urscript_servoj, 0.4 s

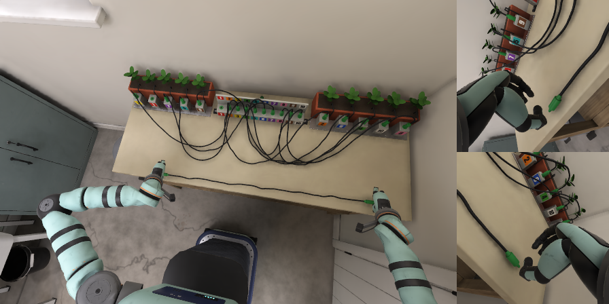R joints 33 105 -48 99 77 -31 33, 487 -560 49, 7 -25 -97, 100 3 7, 10, tips 14 23 91, 14 56 92, 5 37 63. L joints 72 72 -72 132 76 -114 111, 463 262 47, 1 38 -92, -100 -3 -2, 11, tips 14 -23 91, 15 -56 91, 6 -37 62. Torso joints 216. Base. Camera 353 -139 940, 25 15 -96, 18 -98 -10
servoj([0.5780, 1.8344, -0.8381, 1.7253, 1.3373, -0.5441, 0.5811]) # right
rq_move(222) # right
set_thumb([0.014, 0.023, 0.091]) # right
set_index([0.014, 0.056, 0.092]) # right
set_middle([0.005, 0.037, 0.063]) # right
servoj([1.2529, 1.2510, -1.2482, 2.2994, 1.3213, -1.9889, 1.9377]) # left
rq_move(220) # left
set_thumb([0.014, -0.023, 0.091]) # left
set_index([0.015, -0.056, 0.091]) # left
set_middle([0.006, -0.037, 0.062]) # left
set_torso([0.216])
set_base([0.000, 0.000, 0.0000])

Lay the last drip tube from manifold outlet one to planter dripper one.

servoj([0.5782, 1.7881, -0.8241, 1.7647, 1.1239, -0.6958, 0.7629]) # right
rq_move(223) # right
set_index([0.014, 0.055, 0.092]) # right
servoj([1.2254, 1.2446, -1.2569, 2.3023, 1.2657, -1.9724, 1.9408]) # left
set_thumb([0.014, -0.023, 0.090]) # left
set_index([0.014, -0.056, 0.091]) # left
set_middle([0.006, -0.037, 0.063]) # left
set_base([0.000, 0.000, 0.0001])
